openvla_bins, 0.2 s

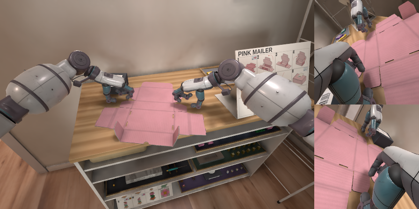R 139 -2 745, -16 70 69, -92 -35 15, 28, tips 24 25 134, 25 92 135, 9 54 93. L -178 -23 769, 17 72 67, -97 23 0, 28, tips 24 -25 134, 24 -92 135, 8 -55 93. Base. Head 0 41. Camera 512, 0 -76 -66

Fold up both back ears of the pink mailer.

125 136 138 124 133 125 60 128 128 128 128 128 128 128 128 128 132 137 137 126 123 133 61 128 128 128 128 128 128 128 128 128 128 128 128 128 128
